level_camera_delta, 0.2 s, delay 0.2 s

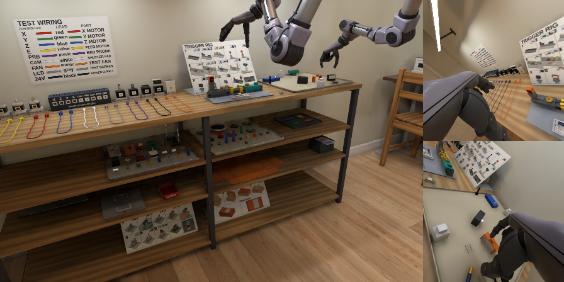R 678 279 1701, 0 100 0, -82 0 57, 35, tips 15 12 124, 24 81 126, 5 43 74, -11 40 66, -27 37 59. L 101 96 1340, -26 97 1, 93 25 -25, 96, tips 15 12 123, 26 -105 124, 5 -106 125, -16 -106 122, -40 -102 103. Base. Camera 1236, -2 39 92, 100 5 0

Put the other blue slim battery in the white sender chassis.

R499500500500500500501t500500500i500500500m500500500r500500500l500500500 L500500500500500500500 B500500490
